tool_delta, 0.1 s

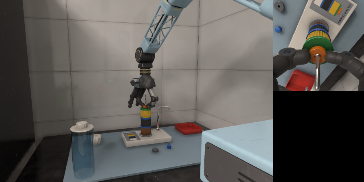R 47 216 958, 1 100 0, -65 1 76, 22, tips 0 -25 157, 30 99 175, 0 21 159, -30 103 173. Camera 415, 0 13 99, 100 1 0

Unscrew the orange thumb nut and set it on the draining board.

R500499501499499483485t500518491i500498501m500471482r500497501
